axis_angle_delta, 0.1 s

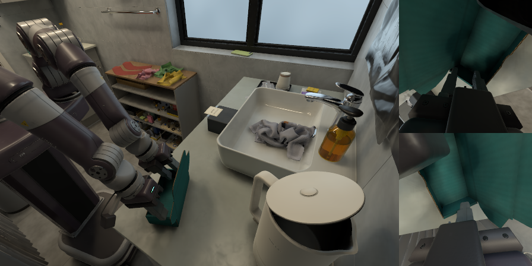R 603 -97 61, 40 4 -91, 91 10 40, 0. L 573 48 51, 39 20 -90, -85 -30 -44, 38. Base. Camera 816 -295 559, -28 71 -64, 95 31 -7

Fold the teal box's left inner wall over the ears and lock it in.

right position: -0.1 -0.2 -1.0; rotation: -0.53 0.84 0.08 0.8
left position: -0.1 0.5 -1.0; rotation: 0.83 0.52 0.18 1.5; gripper: 3.8
base: 0.0 0.0 0.0
